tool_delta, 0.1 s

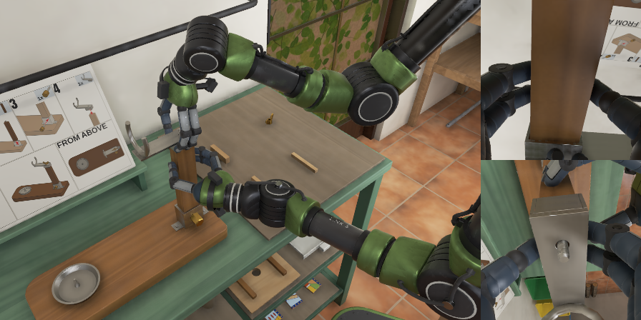R -143 553 687, -15 97 -17, 64 -3 -77, 32, tips 0 -23 144, 12 26 146, -12 26 147. L -133 620 690, -64 0 77, -77 0 -64, 38, tips 0 28 144, 12 -28 146, -12 -28 146. Base. Camera 859, -1 67 75, 100 1 0

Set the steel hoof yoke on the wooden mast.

R498501496500500500504t500497500i500502500m500502500 L500496499500500500485t500470488i500525492m500526492 B500500500
